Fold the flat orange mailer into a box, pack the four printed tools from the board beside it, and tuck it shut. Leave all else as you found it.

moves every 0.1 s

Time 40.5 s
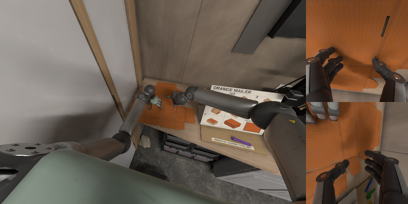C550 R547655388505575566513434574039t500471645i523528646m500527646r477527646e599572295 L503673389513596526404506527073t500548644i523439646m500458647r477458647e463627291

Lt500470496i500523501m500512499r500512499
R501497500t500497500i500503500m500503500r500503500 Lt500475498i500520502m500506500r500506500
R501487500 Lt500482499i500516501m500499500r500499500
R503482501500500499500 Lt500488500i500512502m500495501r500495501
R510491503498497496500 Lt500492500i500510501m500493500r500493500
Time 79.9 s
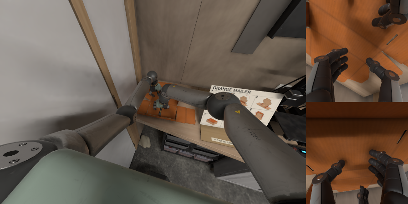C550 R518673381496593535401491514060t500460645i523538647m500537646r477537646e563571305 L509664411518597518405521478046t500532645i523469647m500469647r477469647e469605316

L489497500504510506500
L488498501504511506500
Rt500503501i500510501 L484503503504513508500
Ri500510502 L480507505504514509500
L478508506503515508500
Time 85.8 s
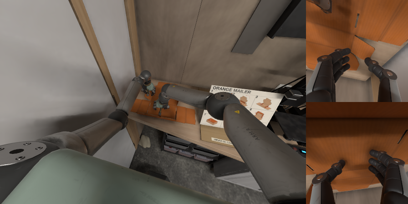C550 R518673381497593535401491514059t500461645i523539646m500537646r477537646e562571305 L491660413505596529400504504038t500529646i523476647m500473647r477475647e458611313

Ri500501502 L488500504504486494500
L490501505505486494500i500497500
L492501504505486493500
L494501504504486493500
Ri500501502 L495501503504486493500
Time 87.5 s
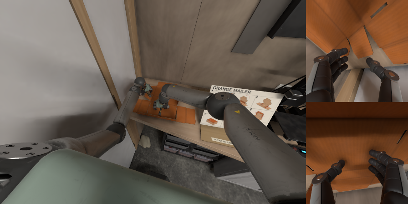C550 R518673381496593535401491514060t500460645i523538646m500537646r477537646e563571306 L485662416512586549418537455046t500533645i523469647m500469647r477469647e456623301

L508514500498503493500
L514507498498505493500
Ri500500502 L518498496498509495500
L521490495499512497500
L522488496499511503500
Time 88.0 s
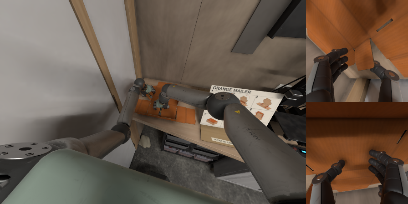C550 R518673381496593535401491514060t500460645i523538646m500537646r477537646e563571306 L493664414526586544417544465046t500533645i523469647m500469647r477469647e462622301

Ri500500502 L524490496500510508500
L524493496500509510500
L523495496500507510500
L517497499496504504500
Rt500511500i500500502 L510501502492500497500
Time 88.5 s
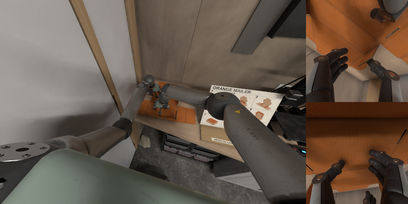C550 R518673381496593535401491513059t500460645i523538646m500537646r477537646e563571306 L505660411520590539408530477047t500534645i523469647m500469647r477469647e464618305

L508501503490497494500t500498500
L509502502489497494500
L513507502487496493500
L517513503485495492500
L517518502487496493500
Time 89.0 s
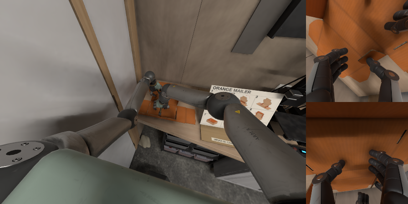C550 R518673381496593535401491513059t500460645i523538647m500537646r477537646e563571306 L511662412528593522413535465046t500533645i523469647m500469647r477469647e471606315

L514520501490497495500
L508520499494498497500
Ri500499502 L504517499
L501514499
L501513499501501500500
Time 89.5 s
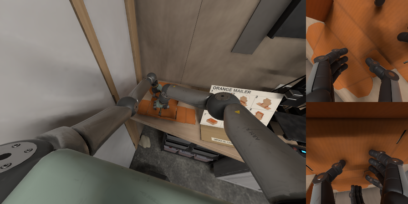C550 R518673382496593536401491513058t500462645i523537647m500537646r477537646e563572306 L517669413533594512417535457043t500530644i523469647m500469647r477469647e472595323

Rt500509500 L499507500503504503500t500502501
Rt500508500 L497500500506508505500t500504502
Ri500501502 L495493501508510506500
L493488500508511507500t500505501
Rt500506500 L489489500507512509500
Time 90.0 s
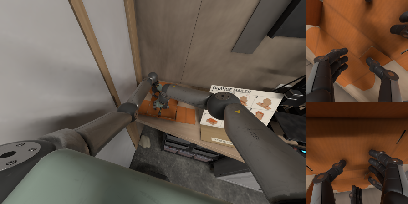C550 R518673381496593535401490513057t500463645i523537647m500537646r477537646e563571305 L514666411525595517408529473045t500532645i523469647m500469647r477469647e471602317

L486493500505513510500
L485496501505514510500
Rt500505501 L484497502505514510500
Ri500501502 L482501504504514509500t500499500
Rt500504501 L479506507503515509500
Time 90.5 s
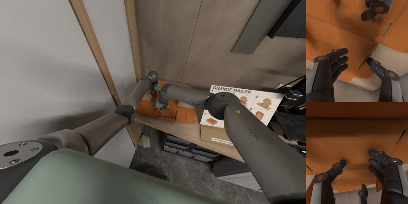C550 R518673381496593535401490513057t500463645i523537647m500537646r477537646e563571305 L506664412512597522401512500047t500534645i523469647m500469647r477469647e466605317

Rt500504501 L478508508503515509500
Rt500504501 L479507508503514508500
Rt500503500 L487505505502509505500
Ri500503501 L495503502
hold
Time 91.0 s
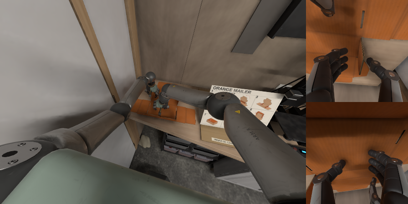C550 R518673381496593535401491513058t500462645i523536647m500537646r477537646e563571305 L499667414505597524402500520047t500534645i523469647m500469647r477469647e462603319

hold
Rt500503501i500504502
hold
Rt500502501i500504502
Ri500505502 L500501500
hold
Rt500502501
Ri500506502 L500500501
Rt500501501
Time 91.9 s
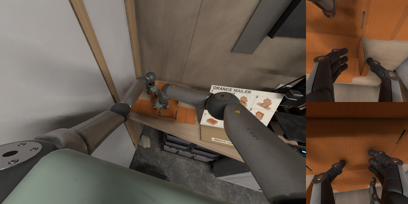C550 R518673381496593536401491513058t500462645i523536646m500537646r477537646e563571305 L499667414505597524402500520047t500534645i523469647m500469647r477469647e462604319

L499501501t500496500i500504500m500505500r500504500
Ri500507502 L497502500500501500500t500494500i500505500m500506500r500505500
L496502500500502500500i500505500m500506500r500505500
Lt500494500i500505500m500506500r500505500
Rt500500501i500508502 L499500501t500494500i500505500m500506500r500505500
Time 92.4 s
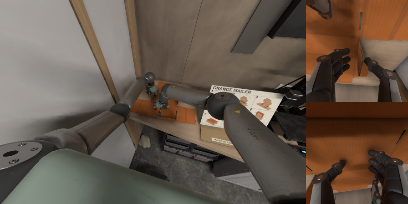C550 R518673381496593536401491513058t500462645i523536646m500537646r477537646e563571305 L498667414505597524402500522033t500527645i523475647m500477647r477475647e461604319

Lt500494500i500505500m500506500r500505500
Lt500494500i500505500m500506500r500505500
Ri500509502 Lt500494500i500505500m500506500r500505500
Lt500494500i500505500m500506500r500505500
Rt500499501 Lt500494500i500505500m500506500r500505500
